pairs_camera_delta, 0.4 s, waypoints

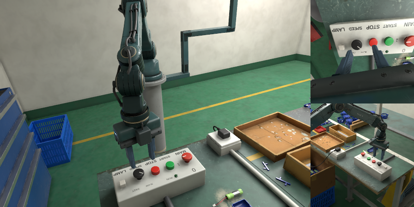R -36 150 517, 9 89 44, 87 -28 40, 48. Camera 490, -9 -89 -44

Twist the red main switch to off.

position x=+42 y=-14 z=+11 rotation rx=+1.5 ry=+15.9 rz=+7.9
